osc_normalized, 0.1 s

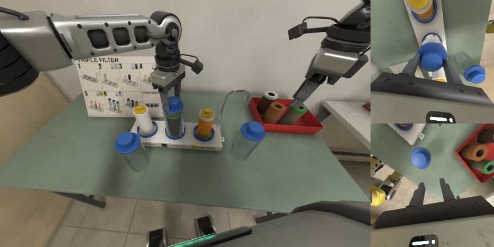R 316 -363 292, 0 0 -100, 61 -79 0, 38. L 475 -45 215, 0 0 -100, -74 68 0, 60. Base. Head -12 48. Camera 117 -17 490, 66 -14 -74, -21 -98 0

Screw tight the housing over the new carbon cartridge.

[0.000, 0.000, 0.000, 0.000, 0.000, 0.000, 0.31, 0.000, 0.000, 0.000, 0.001, 0.001, 0.352, -0.10, 0.000, 0.000, 0.000, 0.000, 0.000]
